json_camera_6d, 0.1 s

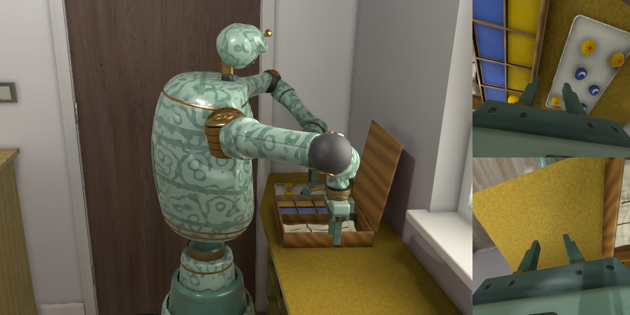R 277 221 1402, 0 94 34, -2 -34 94, 46. L 293 95 1906, 0 95 33, -3 -33 94, 46. Base. Camera 808, 0 -94 -33
{"right": {"position": [0.277, 0.221, 1.402], "rotation": [-1.000, 0.004, -0.025, -0.025, -0.341, 0.940], "gripper": 0.046}, "left": {"position": [0.293, 0.095, 1.906], "rotation": [-1.000, 0.008, -0.028, -0.029, -0.326, 0.945], "gripper": 0.046}, "base": [0.000, 0.000, 0.000]}

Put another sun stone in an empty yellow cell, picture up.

{"right": {"position": [0.277, 0.221, 1.402], "rotation": [-1.000, 0.004, -0.025, -0.025, -0.340, 0.940], "gripper": 0.046}, "left": {"position": [0.252, 0.092, 1.941], "rotation": [-1.000, 0.007, -0.029, -0.030, -0.327, 0.944], "gripper": 0.046}, "base": [0.000, 0.000, 0.000]}
